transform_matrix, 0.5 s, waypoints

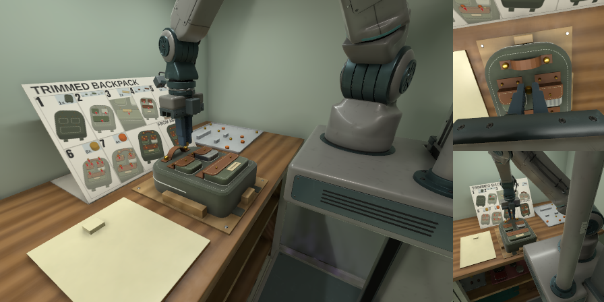R 451 199 127, 0 -1 -100, -3 -100 1, 11. Base. Camera 94 587 324, 46 -79 -40, -86 -52 3
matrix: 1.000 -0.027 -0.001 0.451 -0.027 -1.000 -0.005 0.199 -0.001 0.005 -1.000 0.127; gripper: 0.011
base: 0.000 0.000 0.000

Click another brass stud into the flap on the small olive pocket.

matrix: 1.000 0.023 -0.003 0.450 0.023 -1.000 0.002 0.257 -0.003 -0.002 -1.000 0.115; gripper: 0.000
